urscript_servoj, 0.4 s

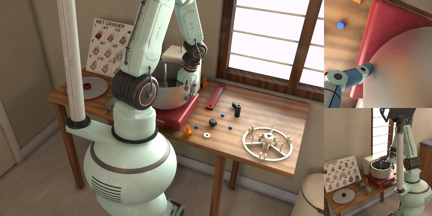R joints 15 16 136 31 24 -121, 311 -39 141, 2 18 -98, 21 96 18, 0, tips 0 -15 149, 4 -1 145, -5 -2 144. Torso joints 278. Base. Camera -789 -484 979, 71 36 -61, 44 -90 -2
servoj([0.2558, 0.2845, 2.3784, 0.5468, 0.4262, -2.1173])
rq_move(254)
set_thumb([0.000, -0.015, 0.149])
set_index([0.004, -0.001, 0.145])
set_middle([-0.005, -0.002, 0.144])
set_torso([0.278])
set_base([0.000, 0.000, 0.0000])

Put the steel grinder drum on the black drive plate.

servoj([0.2895, 0.3031, 2.3767, 0.6484, 0.4502, -2.2481])
rq_move(173)
set_thumb([0.000, 0.024, 0.121])
set_index([-0.031, -0.018, 0.107])
set_middle([0.029, -0.017, 0.110])
